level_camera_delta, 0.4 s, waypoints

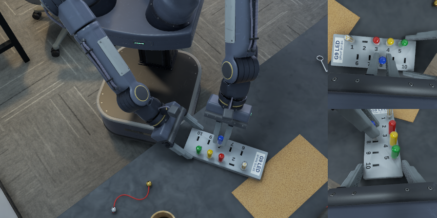R 36 955 418, 70 66 -27, -37 0 -93, 84. L 109 914 403, -16 89 -42, -93 1 37, 15. Camera 974, -4 88 48, 100 5 0

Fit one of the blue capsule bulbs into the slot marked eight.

R500500500500500500490 L500511500500500500494
